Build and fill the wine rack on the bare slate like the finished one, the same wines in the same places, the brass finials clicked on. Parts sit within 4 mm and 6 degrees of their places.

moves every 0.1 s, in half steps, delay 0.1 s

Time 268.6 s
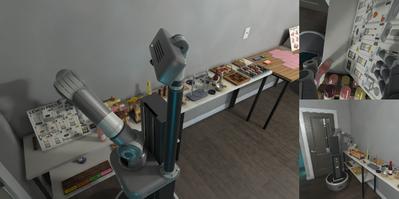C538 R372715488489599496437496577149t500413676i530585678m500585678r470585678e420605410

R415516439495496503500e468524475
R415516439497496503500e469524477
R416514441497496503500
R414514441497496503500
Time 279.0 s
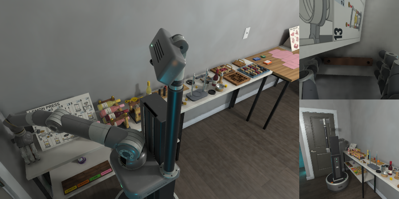C538 R296767453501600499551499414148t500413676i530585678m500585678r470585678e385668424

R500502500
hold
Rt500504499i500495500m500496500r500497499
Rt500511499i500488500m500489500r500489499
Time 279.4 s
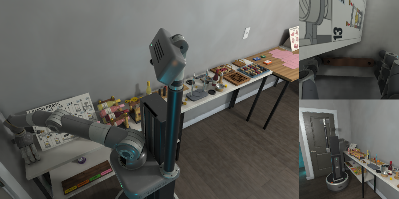C538 R296768453501600499551499414146t500414676i530584678m500584678r470583678e385668424

Rt500503500i500498500m500499500r500499500
Rt500506502i500498501m500498501r500499501
Rt500509502i500497501m500496501r500497501
Rt500510502
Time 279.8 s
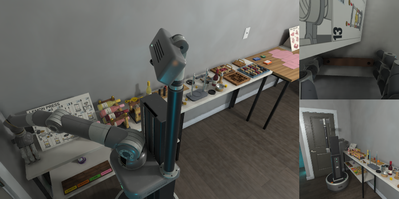C538 R296767453500600500551499414137t500419676i530578678m500579679r470580679e385668424

hold
Rt500508501i500497500m500495500r500498500
Rm500494501r500498500
R501492498i500497500m500492501r500498500
R501480498t500508501m500491501r500497500
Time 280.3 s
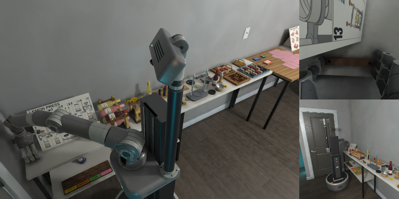C538 R296767453500600500551499414132t500423677i530573679m500578678r470574679e385668424

R500472500i500498500
R502476501m500489502
R502488501i500498500m500488502r500498500
R500496500
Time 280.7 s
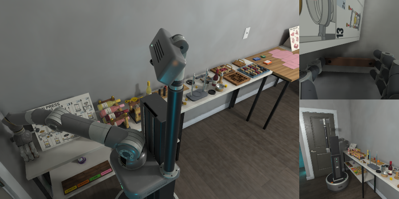C538 R296763453501600499551499414131t500424677i530571679m500579677r470572679e385665424

hold
Ri500499500m500490501
R500494500t500506500m500491502
R500472500t500505500i500501500r500501500
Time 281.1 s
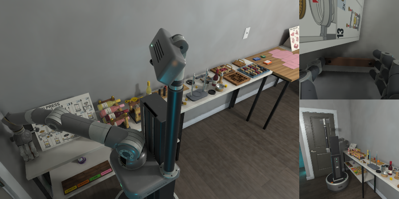C538 R296762453501600499551499414131t500424677i530570679m500578677r470570679e385665424

R500448500t500503500m500492502r500502500
R500426500t500502500i500502500
R501416498t500502500m500493501
R501412498m500494501r500502499
